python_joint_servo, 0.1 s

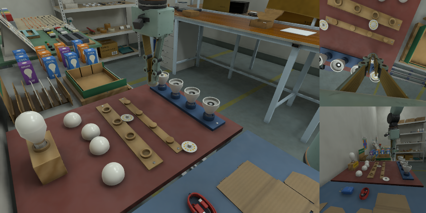R joints 58 36 106 0 37 -68, 422 -636 113, 1 -2 -100, 17 -99 2, 11. Torso joints 115. Base. Camera 813 -87 436, -51 -65 -57, -79 61 0
arm.servo_j([1.018, 0.622, 1.857, -0.005, 0.643, -1.185])
arm.gripper.move(0.011)
torso.move(0.115)
base.move(0.000, 0.000, 0.000)

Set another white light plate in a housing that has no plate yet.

arm.servo_j([1.048, 0.567, 1.930, -0.008, 0.638, -1.212])
arm.gripper.move(0.009)
